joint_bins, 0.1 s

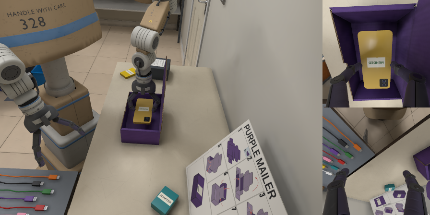R joints 90 33 -114 126 -62 -34 89, 359 -189 129, 34 13 -93, 0 99 14, 126, tips 0 -74 146, 0 74 147. L joints 87 15 -114 90 -65 -4 24, 380 157 82, 1 0 -100, 78 63 0, 66, tips 0 42 146, 0 -41 146. Torso joints 587. Base. Camera 861 -342 702, -46 59 -66, 75 65 6

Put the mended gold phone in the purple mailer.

128 128 128 128 128 128 128 255 128 128 128 128 128 128 122 126 126 121 132 126 123 105 128 128 128 128 128 128 128 128 128 128
